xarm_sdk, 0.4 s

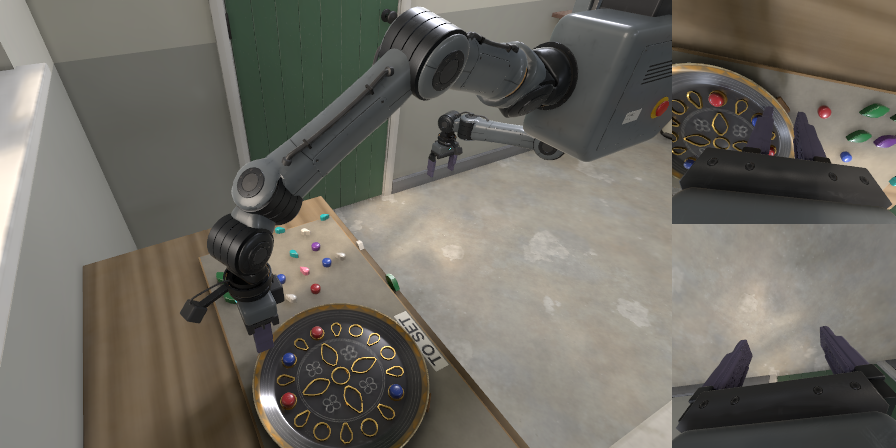R 529 -81 577, 0 0 -100, 0 100 0, 94. L -68 856 846, 0 0 -100, 100 -1 0, 30. Base. Camera -474 922 1410, 68 -36 -64, -47 -88 -1
right.set_servo_cartesian([528.6, -81.1, 577.0, -179.9, 0.0, -180.0])
right.set_gripper_position(850)
left.set_servo_cartesian([-68.3, 856.0, 846.0, -179.9, -0.1, 89.3])
left.set_gripper_position(273)
base.move(0.0, 0.0, 0.0)

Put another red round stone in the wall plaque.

right.set_servo_cartesian([528.5, -81.1, 577.0, -180.0, 0.0, -180.0])
left.set_servo_cartesian([-5.5, 857.8, 836.7, -180.0, 0.0, 89.3])
base.move(0.0, -0.1, 0.0)
